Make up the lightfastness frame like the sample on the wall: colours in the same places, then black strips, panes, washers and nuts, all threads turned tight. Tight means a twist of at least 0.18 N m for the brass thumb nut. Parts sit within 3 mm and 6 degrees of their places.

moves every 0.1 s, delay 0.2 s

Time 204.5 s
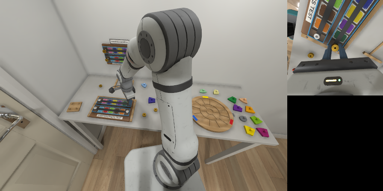C550 R474647361500600500473500596023e509523304

R500499500500556500500
R500499500500553500500
R500499499500534501500
hold
hold
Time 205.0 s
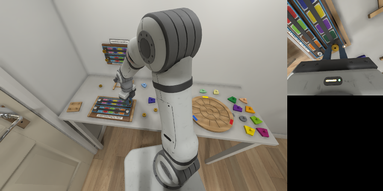C550 R474647361500600500566499575023e509523304

hold
R500499500500498500510
R500499500500492500507
R500499500500472500500
R500500500500452500500
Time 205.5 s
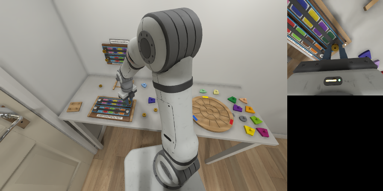C550 R474647361500600501565500576033e509523304

R500500500500443499500
R500500500500441499500
R500500499500441499500
R500500500500441500500
R500500500500441500500
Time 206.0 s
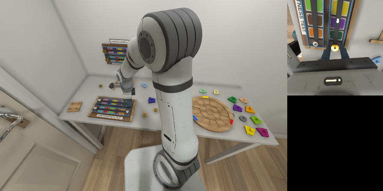C550 R474647361500600500471500596030e509523304

R500500500500441499500
R500500500500441499500
R500500500500441500500
R500500500500441500500
R500500500501441499500
